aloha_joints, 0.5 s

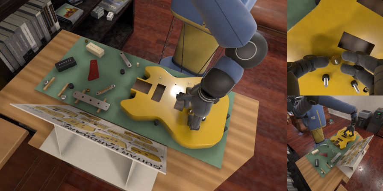R joints 119 -12 -121 75 -68 44 -37, 749 243 63, -13 -8 -99, -85 -50 15, 24, tips 0 -24 158, 15 22 160, -15 22 161. Torso joints 549. Base. Camera 1154 244 716, -47 -24 -85, -56 82 8
[2.082, -0.201, -2.108, 1.304, -1.181, 0.764, -0.639, 0.16, 0.000, -0.024, 0.158, 0.015, 0.022, 0.160, -0.015, 0.022, 0.161, 0.549, 0.000, 0.000, 0.000]

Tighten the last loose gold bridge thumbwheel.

[2.125, -0.182, -2.115, 1.361, -1.111, 0.745, -0.822, 0.16, 0.000, -0.024, 0.159, 0.015, 0.023, 0.160, -0.015, 0.023, 0.161, 0.549, 0.000, 0.000, 0.000]
